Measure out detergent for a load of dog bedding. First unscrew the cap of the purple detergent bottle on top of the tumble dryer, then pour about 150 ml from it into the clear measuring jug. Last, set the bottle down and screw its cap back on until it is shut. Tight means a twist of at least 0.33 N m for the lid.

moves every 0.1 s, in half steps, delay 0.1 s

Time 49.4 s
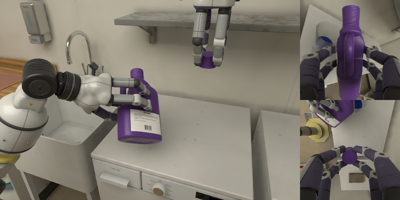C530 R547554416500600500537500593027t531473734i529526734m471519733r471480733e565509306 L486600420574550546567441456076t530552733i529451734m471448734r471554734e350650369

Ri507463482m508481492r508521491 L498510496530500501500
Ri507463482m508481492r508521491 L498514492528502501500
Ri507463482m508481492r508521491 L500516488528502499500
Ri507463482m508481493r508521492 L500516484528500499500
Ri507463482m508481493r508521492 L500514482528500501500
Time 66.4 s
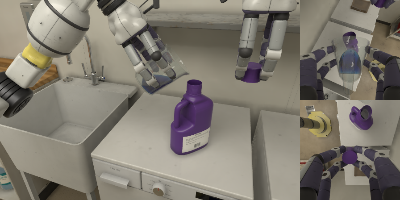C530 R569554387500600500537500593027t530473734i529526734m471519733r471480733e605502279 L509565420553585501498502400106t530566734i529434734m471437734r471563734e381576408

Ri509463482m507481492r509521491 L514500500502500510500e508458504
Ri509463482m507481492r509521491 L508498500502500506500e502472502
Ri509463482m507481492r509521491 Le496480502
Ri509463482m507481492r509521491 L502496500
Rt497525489i509461481m507479491r509523490
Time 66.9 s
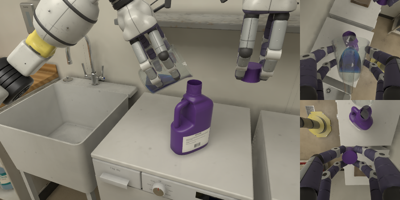C530 R569554387500600500537500593027t530473734i529526734m471519733r471480733e605503279 L511566420548588502498503400106t530566734i529434734m471437734r471563734e382568408

Rt497524490i509463482m507481492r509521491
Ri509463482m507481492r509521491
Ri509463482m507481492r509521491
Ri509463482m507481492r509521491
Ri509463483m507481493r509521491 L500498500500500502500
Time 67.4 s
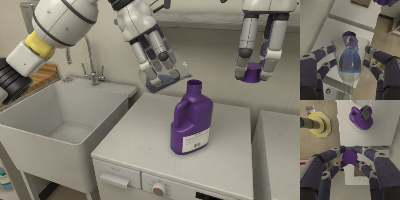C530 R569554387500600500537500593027t530473734i529526734m471519733r471480733e605503279 L512566420548588502498503400106t530566734i529434734m471437734r471563734e382568408

Ri509463483m507481493r509521491 L502496500500500504500e502484500
Ri509463482m507481492r509521491 L504494498500500506500e502470500
Ri509463483m507480492r509521491e502498500 L506494498500500508500e504460500
Ri509463483m507480492r509521491 L508492498500500510500e510456502
Rt497527489i509459480m507476490r509525489 L508494500500500512500e520454498
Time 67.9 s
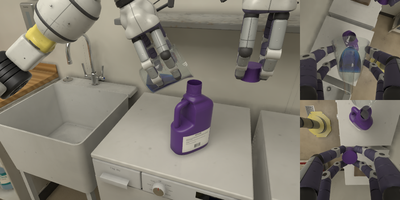C530 R569554387500600500537500593027t530473734i529526734m471519733r471480733e605502279 L512565420544590502498503400106t530566734i529434734m471437734r471563734e382563408

Ri509460480m507477490r509525489 L510486500502500512500e520448498
Rt497524490i509463483m507481492r509521491e502498500 L504486498502498512500e516454496
Rt497527488i509459480m507476490r509525489 L504484498502498508500e508458496
Rt496530486i509455477m507472487r509530486 L502498500502500506500e502472496
Rt496529487i509456478m507473488r509529487 Le496476498
